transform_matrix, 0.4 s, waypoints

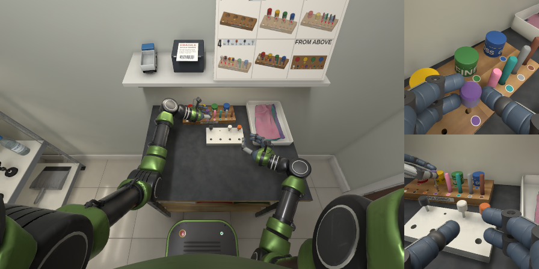R 501 -215 125, 89 32 -31, 34 -94 0, 22, tips 0 -21 146, 12 19 147, -12 19 147. L 697 -26 89, 62 -55 -56, -67 -74 0, 16, tips 0 17 145, 12 -16 147, -12 -17 147. Base. Head 0 57. Camera 103 -1 787, 54 0 -84, 0 -100 0
right matrix: 0.292 0.340 0.894 0.501 0.103 -0.940 0.324 -0.215 0.951 -0.002 -0.310 0.125; gripper: 0.022; thumb: 0.000 -0.021 0.146; index: 0.012 0.019 0.147; middle: -0.012 0.019 0.147
left matrix: 0.416 -0.668 0.617 0.697 -0.372 -0.744 -0.555 -0.026 0.829 0.001 -0.559 0.089; gripper: 0.016; thumb: 0.000 0.017 0.145; index: 0.012 -0.016 0.147; middle: -0.012 -0.017 0.147
base: 0.000 0.000 0.000
head: -0.001 1.000

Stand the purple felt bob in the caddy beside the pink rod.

right matrix: 0.292 0.345 0.892 0.501 0.104 -0.939 0.329 -0.214 0.951 -0.004 -0.310 0.126; gripper: 0.023
left matrix: 0.388 -0.667 0.636 0.697 -0.393 -0.744 -0.541 -0.027 0.834 -0.040 -0.551 0.087; gripper: 0.002; thumb: 0.000 0.012 0.144; index: 0.012 -0.012 0.145; middle: -0.012 -0.013 0.145
